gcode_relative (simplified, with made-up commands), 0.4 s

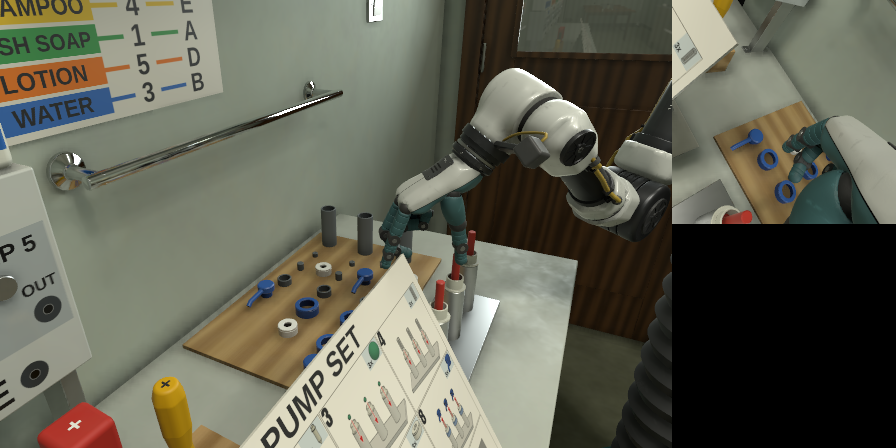R 475 -323 200, 0 -1 -100, 82 -57 1, 72, tips 15 -4 125, 20 99 126, 5 68 118, -9 40 66, -22 40 59. Base. Camera 891 59 515, -53 -73 -43, -81 59 -3

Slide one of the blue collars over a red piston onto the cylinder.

G91 G1 X0.0 Y0.0 Z0.0 A0.0 B0.0 C0.0 S96.0
M100 (middle) 2.2 11.5 -0.3
